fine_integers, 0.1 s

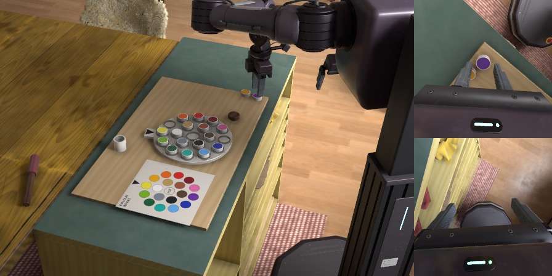R 376 -25 87, 27 1 -96, 1 -100 -1, 110. L 444 220 51, 0 0 -100, -100 -7 0, 42. Base. Camera -1139 719 1100, 78 -16 -61, -19 -98 2
37572,-2455,8673,-31016,-80,-4316,11000,44405,21987,5121,-22959,21424,-27,4184,0,0,0

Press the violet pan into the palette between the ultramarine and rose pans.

37592,-2450,8648,-31014,-78,-4307,11000,44347,21953,3822,-22973,21414,-9,4184,-11,6,-2
